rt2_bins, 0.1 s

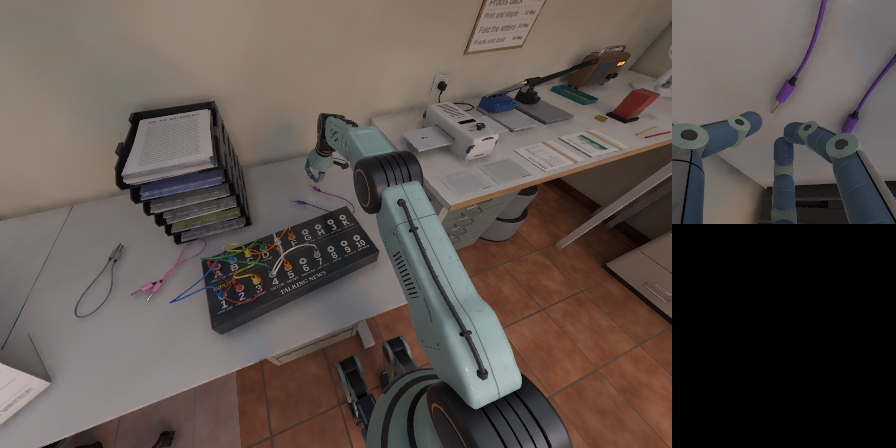R 735 25 812, 30 18 -94, -51 86 0, 16, tips 0 -30 146, 7 4 147, -8 4 147. Base. Camera 54 184 1394, 58 -21 -79, -34 -94 0

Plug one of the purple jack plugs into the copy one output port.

0 127 128 114 127 126 128 228 128 128 128 128 128 128 128 128 128 128 128 128
